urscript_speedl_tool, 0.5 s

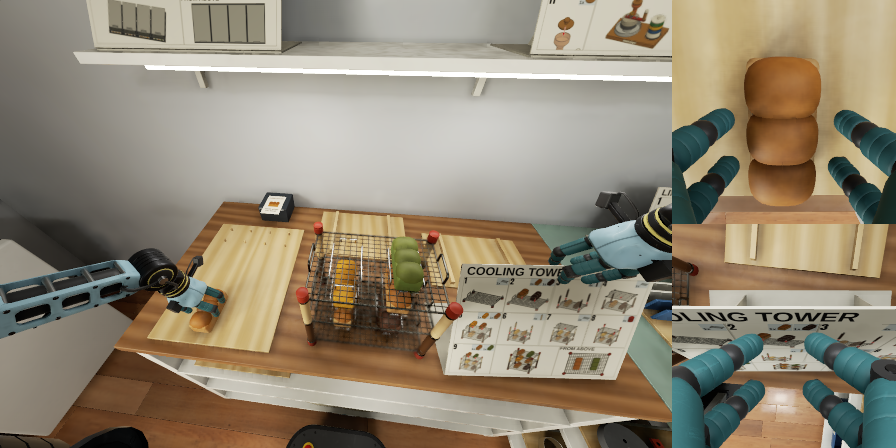R 447 355 245, 1 97 24, 100 0 -1, 26, tips 18 -21 131, 19 21 131, -19 21 131, -19 -22 131. L -369 602 295, 2 99 14, 99 -1 -12, 64, tips 18 40 131, 19 -40 131, -19 -40 131, -19 40 131. Base. Head 6 44. Camera 1518, 0 69 72, 100 0 0

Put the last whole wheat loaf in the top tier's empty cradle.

speedl(in_tool([0.000, 0.000, 0.000, 0.00, 0.00, 0.00]), a=5) # right
rq_move(195) # right
set_thumb([0.000, 0.000, 0.000]) # right
set_index([0.000, 0.000, 0.000]) # right
set_middle([0.000, 0.000, 0.000]) # right
set_ring([0.000, 0.000, 0.000]) # right
speedl(in_tool([-0.001, 0.000, 0.025, 0.00, 0.00, 0.00]), a=5) # left
rq_move(109) # left
set_thumb([0.000, 0.000, 0.000]) # left
set_index([0.000, 0.000, 0.000]) # left
set_middle([0.000, 0.000, 0.000]) # left
set_ring([0.000, 0.000, 0.000]) # left
set_base([0.000, 0.000, 0.000])
set_head([0.00, 0.00])
